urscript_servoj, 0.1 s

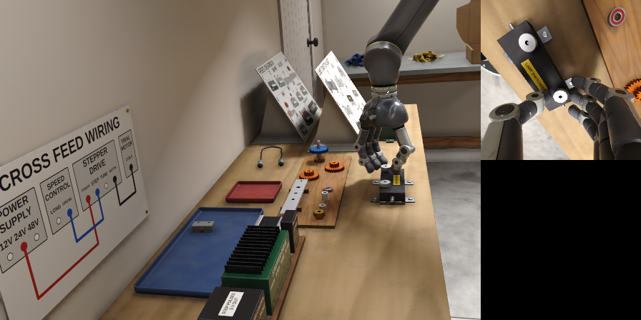R joints 52 50 38 116 -66 41 23, 506 -161 58, 0 0 -100, 99 -14 0, 32, tips 0 -29 176, 30 26 178, 0 27 178, -30 26 178. Torso joints 881. Base. Camera -36 990 520, 64 -70 -32, -76 -64 -11
servoj([0.9127, 0.8642, 0.6697, 2.0234, -1.1572, 0.7078, 0.4005])
rq_move(202)
set_thumb([0.000, -0.029, 0.176])
set_index([0.030, 0.026, 0.178])
set_middle([0.000, 0.027, 0.178])
set_ring([-0.030, 0.026, 0.178])
set_torso([0.881])
set_base([0.000, 0.000, 0.0000])

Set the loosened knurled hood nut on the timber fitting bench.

servoj([0.9143, 0.8645, 0.6701, 2.0239, -1.1588, 0.7081, 0.3918])
rq_move(213)
set_thumb([0.000, -0.024, 0.176])
set_index([0.030, 0.022, 0.178])
set_middle([0.000, 0.022, 0.178])
set_ring([-0.030, 0.022, 0.178])
set_base([0.000, 0.000, 0.0001])
